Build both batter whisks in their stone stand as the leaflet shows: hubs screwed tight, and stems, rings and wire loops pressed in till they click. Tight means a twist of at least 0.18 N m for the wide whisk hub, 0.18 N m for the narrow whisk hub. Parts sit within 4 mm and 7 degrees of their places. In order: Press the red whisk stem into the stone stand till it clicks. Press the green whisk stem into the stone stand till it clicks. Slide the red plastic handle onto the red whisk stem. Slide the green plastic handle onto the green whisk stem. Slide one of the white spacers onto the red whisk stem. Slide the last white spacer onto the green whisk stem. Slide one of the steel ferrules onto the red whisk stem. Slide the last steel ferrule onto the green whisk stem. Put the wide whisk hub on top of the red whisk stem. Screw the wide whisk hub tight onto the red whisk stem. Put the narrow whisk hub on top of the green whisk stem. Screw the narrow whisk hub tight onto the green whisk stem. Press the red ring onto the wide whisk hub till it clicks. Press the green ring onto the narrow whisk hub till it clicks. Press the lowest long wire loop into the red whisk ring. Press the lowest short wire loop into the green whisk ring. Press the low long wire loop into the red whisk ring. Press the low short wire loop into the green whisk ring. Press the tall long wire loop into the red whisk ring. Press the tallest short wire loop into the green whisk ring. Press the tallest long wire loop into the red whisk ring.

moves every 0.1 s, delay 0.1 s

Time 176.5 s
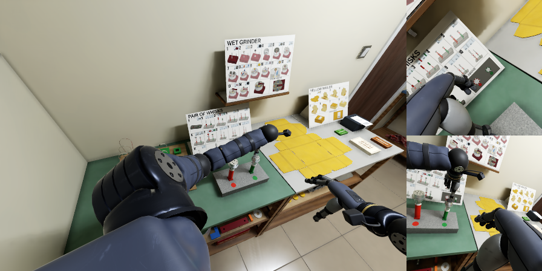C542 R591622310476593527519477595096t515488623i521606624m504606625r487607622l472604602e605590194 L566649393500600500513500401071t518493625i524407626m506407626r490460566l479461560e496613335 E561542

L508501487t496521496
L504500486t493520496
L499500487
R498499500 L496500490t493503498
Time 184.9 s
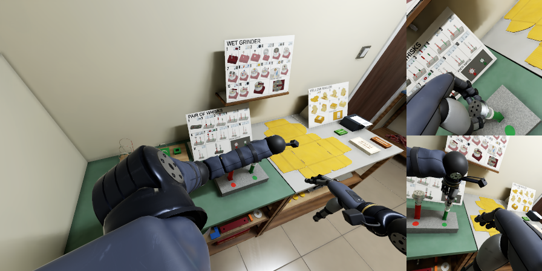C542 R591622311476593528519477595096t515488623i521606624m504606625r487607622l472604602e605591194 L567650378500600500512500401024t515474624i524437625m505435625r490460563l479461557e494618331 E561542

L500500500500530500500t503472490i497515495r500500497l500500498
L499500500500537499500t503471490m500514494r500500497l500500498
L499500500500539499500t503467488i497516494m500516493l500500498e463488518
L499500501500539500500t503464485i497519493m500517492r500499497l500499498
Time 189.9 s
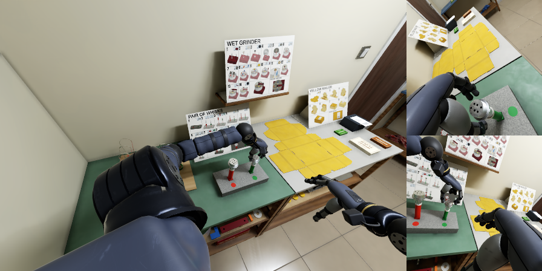C542 R591622311476593527519477595096t515488623i521606624m504606625r487607622l472604602e605591194 L567650378500600499413500450046t515484624i524423625m506422626r490459566l479461559e471610342 E561542

L500500500500452501500
L500500500501452501500
L501500499501452501500
L501500499500454501500
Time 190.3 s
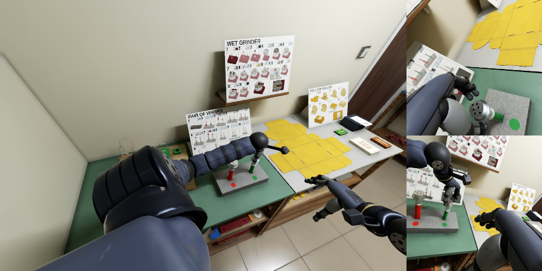C542 R591622311476593527519477595096t515488623i521606624m504606625r487607622l472604602e605591194 L567650379501600500468500405046t515484624i524423625m506422626r490459566l479461559e483619332 E561542

L501500498500470501500
hold
hold
L499500500
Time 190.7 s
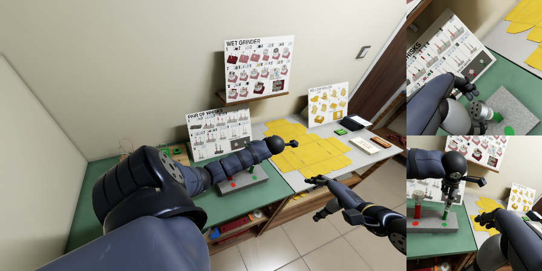C542 R590622311476593528519477595096t515488623i521606624m504606625r487607622l472604602e605591195 L567650378501600501512500401046t515484624i524423625m506422626r490459566l479461559e495621327 E561542

Lt500497500i500503500m500504499
Lt500495500i500505500m500506499
hold
Lt500496500i500505500m500505500
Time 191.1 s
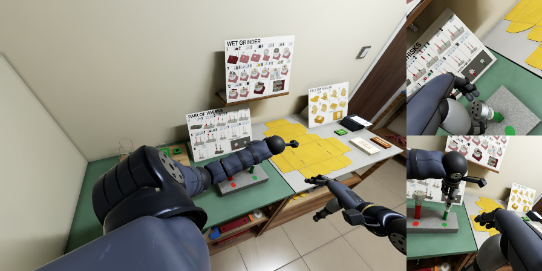C542 R591622311476593528519477595096t515488623i521606624m504606625r487607622l472604602e605591194 L567650378501600500512500401041t515482624i524425625m506426625r490459566l479461559e496621327 E561542

Lt500496500i500504500m500504500
Lt500496500i500505500m500504500
Lt500496500i500505500m500504500
Lt500499500i500504500m500504500
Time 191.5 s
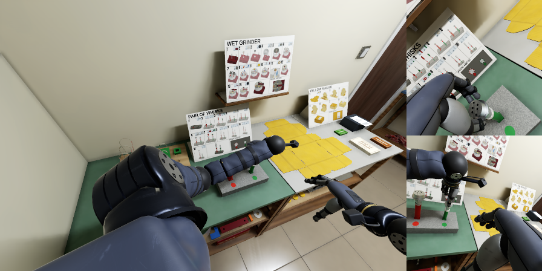C542 R591622311476593528519477595096t515488623i521606624m504606625r487607622l472604602e605591194 L567650378501600500512500401031t515477625i524431625m506431625r490459566l479461559e496621327 E561542

Lt500501500i500505500m500504500
Li500505500m500499500
Li500502500
Lt501485497i499504499m500506498r500500499l500500499
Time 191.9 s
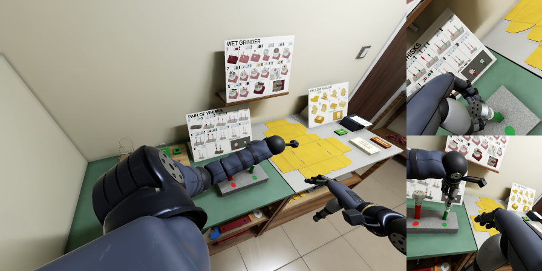C542 R591622310476593528519477595096t515488623i521606624m504606625r487607622l472604602e605591194 L567650378500600500512500401028t515478625i524436626m506433625r490459566l479461559e496621327 E561542

Lt502474493i498510497m500512496r500500497l500500497
Lt501481495i498508497m500509497
L500500500500501500500t501480494i498510496m499510496r500500497
L500500500500514500500t501477493i498512496m499512496r500500497l501499498
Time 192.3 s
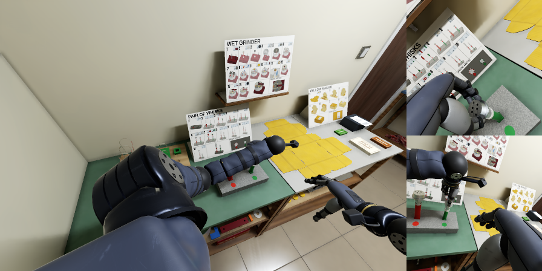C542 R591622311476593528519477595096t515488623i521606624m504606625r487607622l472604602e605591195 L567650378500600500512500401024t516474624i524436625m507434625r490459564l479461557e496621327 E561542

L499500500500530500500t501476492m499513495l501499498e470498513
L499500500500537500500t502472490i498514495m500514494r500500497l501499498
L499500501500538500500t502469488i498515495m500515494r500500497l500500498
L499499501500538500500t502466486i497517494m500517493l500500498
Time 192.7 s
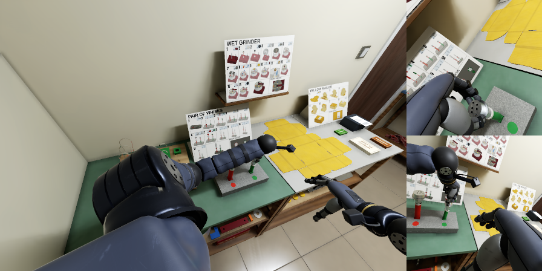C542 R591622311476593528519477595096t515488623i521606624m504606625r487607622l472604602e605591195 L568650378500600500476500403023t516474624i524437625m505434625r490459561l479460555e486620331 E561542

L499499501500539500500t501466486r500499497l500500498
L499500502500539499500l500499498
L499500502499538499500t500466486
L499499502499538499500
